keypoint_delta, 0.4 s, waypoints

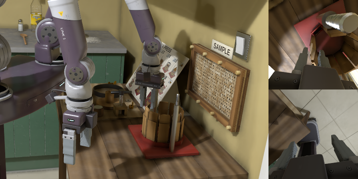R -117 482 865, 0 100 0, -26 0 -96, 94. L 85 485 1250, 1 100 0, 93 -1 -36, 30. Base. Camera 624, 2 33 94, 100 -7 0

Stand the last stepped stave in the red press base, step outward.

R500500500 L491481544493501484503500517 B500500500
